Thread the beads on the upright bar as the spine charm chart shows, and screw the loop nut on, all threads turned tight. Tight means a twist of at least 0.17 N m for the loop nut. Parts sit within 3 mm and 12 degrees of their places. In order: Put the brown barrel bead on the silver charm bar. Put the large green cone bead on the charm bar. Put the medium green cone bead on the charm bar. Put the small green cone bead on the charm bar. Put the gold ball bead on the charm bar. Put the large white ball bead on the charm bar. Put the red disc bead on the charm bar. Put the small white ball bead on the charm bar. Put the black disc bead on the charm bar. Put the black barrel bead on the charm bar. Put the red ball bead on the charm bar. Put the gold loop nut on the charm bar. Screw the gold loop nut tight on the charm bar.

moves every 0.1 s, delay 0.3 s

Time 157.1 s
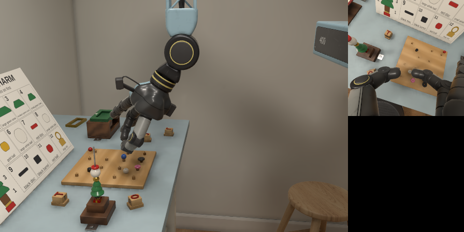C518 R469590460447585504489488599024t500476658i530624657m500523660r470624657e512417458

R498522507502517497500e486520468
R497522506501514497500e487520474
R498521504501509497500e488520481
R499519501501505498500e491517488
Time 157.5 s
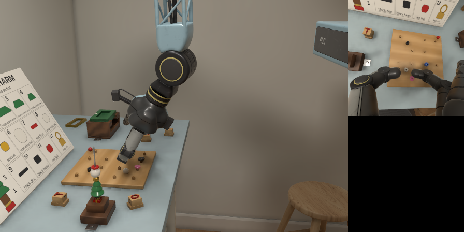C518 R468599465453586520516486598024t500476658i530624657m500523660r470624657e506424446

R500511500
R500505500
hold
hold
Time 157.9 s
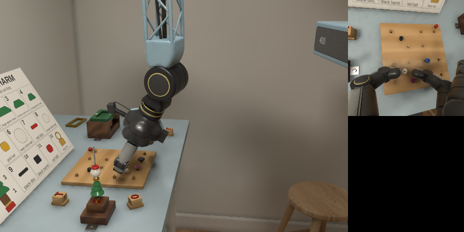C518 R468607467459587526527484595024t500476658i530624657m500523660r470624657e502431442

R500500500500501500500
hold
hold
R500500501
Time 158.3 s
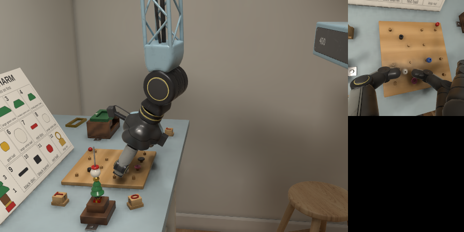C518 R467607467459587526527484595024t500476658i530624657m500523660r470624657e502432441

hold
R501502501
R501507500
R501510500
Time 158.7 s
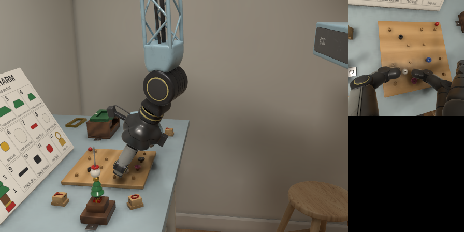C518 R468607467459587527527484595024t500476658i530624657m500523660r470624657e502432441

R501509501
R501507501
R501506501
R501504500
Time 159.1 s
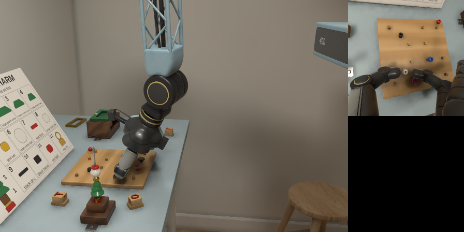C518 R468611467459587527527484595024t500476658i530624657m500523660r470624657e500435442

R501503501t500499501
hold
R501502501
Rt500502501m500496500
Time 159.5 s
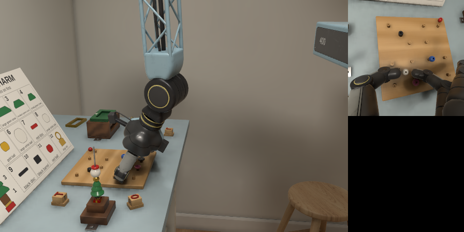C518 R468612467459587526528484595023t500476657i530624657m500523660r470624657e500436443

R501501501t500504501m500495500
Rm500495500
Rt500503501m500495500
Rt500503501m500495500
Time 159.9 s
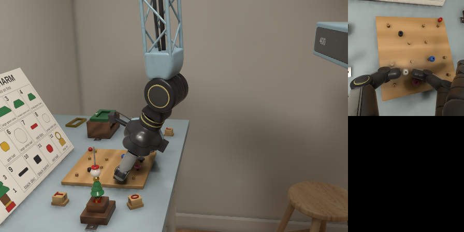C518 R468612467459587526528485595019t500477657i530624657m500520660r470624657e500436443

Rm500495500
R500500500t500503501m500495500
Rt500504500m500498500
R500501500t500500499i500498501m500498498r500498502
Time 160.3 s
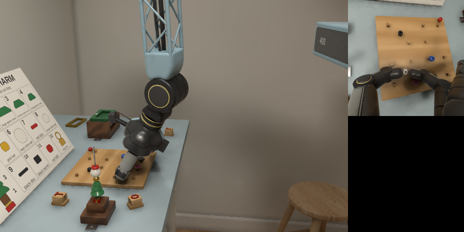C518 R468612467459587526528484595010t500481658i530624657m500515660r470624657e500436443

Ri500495504r500495504
Ri500494505r500494505
Rr500494505
Ri500495504r500495504
hold
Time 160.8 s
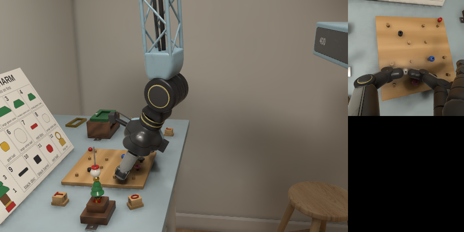C518 R468612468459587526528484595009t500482657i530621660m500514660r470621659e500436443

hold
R500499500t500501500i500497502m500497499r500497502
R500497500i500496503r500496503
R500492500r500496503
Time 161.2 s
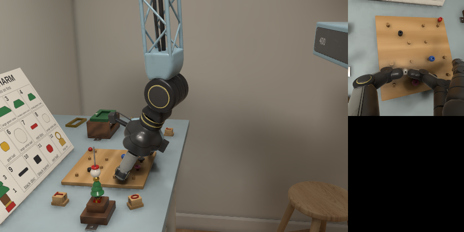C518 R468612467459587527527484595009t500481657i530616664m500514660r470616664e500436443

R500487500i500497502
R500479500
R499472498500499500500
R498465493500496502500
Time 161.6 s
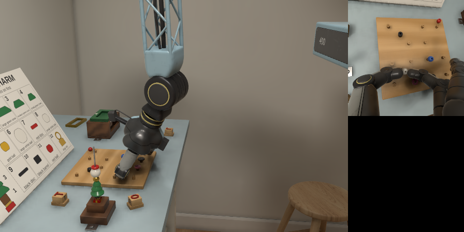C518 R468609467459587527527484595008t500481657i530612667m500513660r470612667e501433443

R497460487501494504500
R495457482501491505500
R493455477501489505500
R492456474500488504500t500502499i500499501m500497499r500498501e527464491
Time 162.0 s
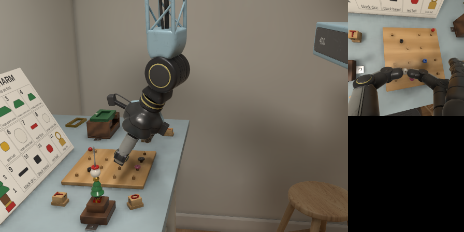C518 R467596465455586525523484596008t500481657i530611667m500513660r470611667e508421442

R490458472500488502500t500503499i500497502r500496502e528465488
R487462469500488498500i500495503m500496499r500495503
R486467469500489495500i500494504m500495498r500494504
R486477469500491494500t500503499i500494503r500495503
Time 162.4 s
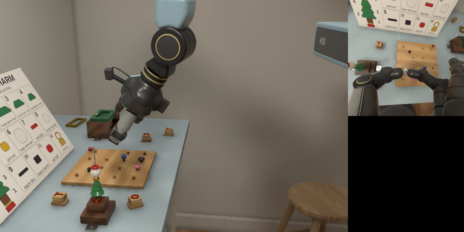C518 R465580456448583519510485598008t500481657i530611668m500513660r470610668e516409439

R488488472500493495500t500502499i500498501m500497499r500498501
R491500478500495496500i500502499r500502499
R495506487i500505497r500505497
R498506494i500505497r500505497
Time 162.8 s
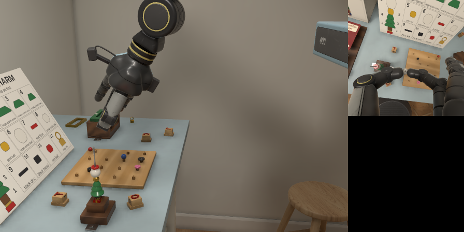C518 R459568442451587511494484599008t500482658i530603672m500512660r470604672e527397430

R499503498499500500500
R500501499
hold
hold
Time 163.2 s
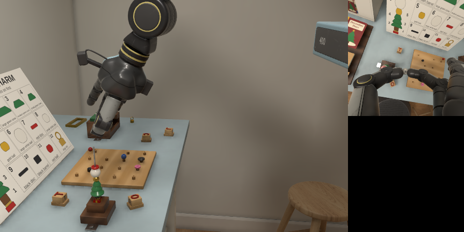C518 R457569438453588510492484598008t500482658i530609669m500512660r470608669e526399428

hold
hold
hold
hold
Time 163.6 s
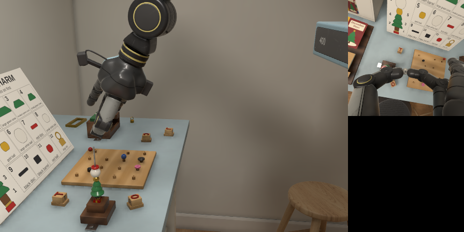C518 R458570438453588510492485598008t500482658i530609669m500512660r470609669e526399429

R500500494
R501500486
R501499478
R502499474
R501499473
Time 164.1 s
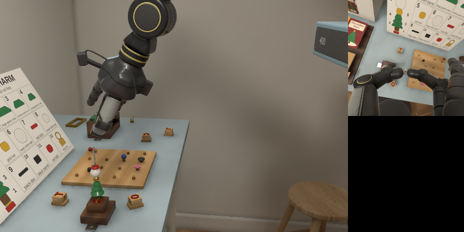C518 R458570437453588509492485599008t500482658i530609669m500512660r470609669e526399428

R501501475
R500504482
R501506490
R501505496
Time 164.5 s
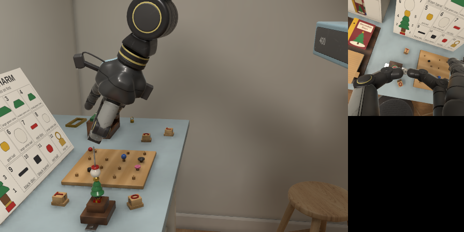C518 R458569426453588509492485599008t500482658i530609669m500512660r470609669e528399417

hold
hold
hold
hold
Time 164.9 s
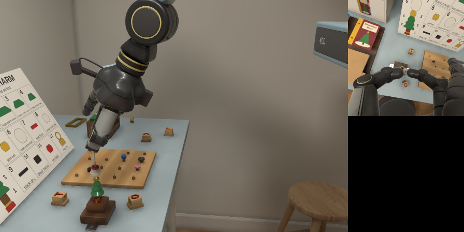C518 R458571422453588510492485598008t500482658i530609669m500512660r470609669e527401414

R499502501
R499504501
R500506501
R500506501
R500506500
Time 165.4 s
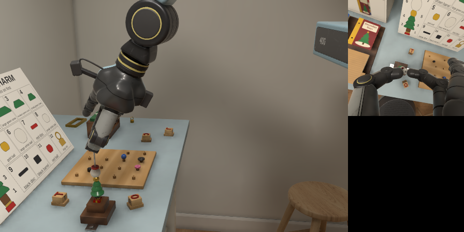C518 R458572422453588510492485598008t500482658i530609669m500512660r470609669e527401414

R500505500
R500503500
hold
hold
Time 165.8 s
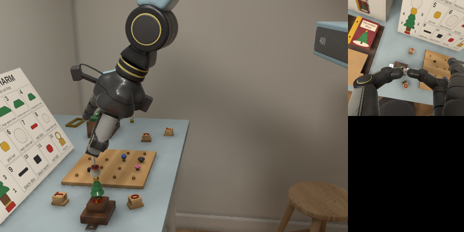C518 R458575422453588510492485598008t500482658i530609669m500512660r470609669e524403415

R500509500
R500518500
R500522500
R500518500i500501499m500498499r500501499
R501510500t500501500i500501500m500499500r500501500
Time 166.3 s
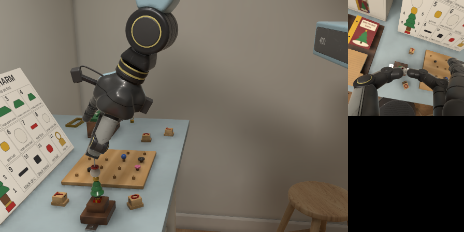C518 R458577422453588510492485598008t500482658i530609669m500512660r470609669e522406415

Rt500499500i500499500m500501500r500499500
Ri500499501r500499501
Rt500498500m500501500
Rt500497500i500505497m500505500r500505497
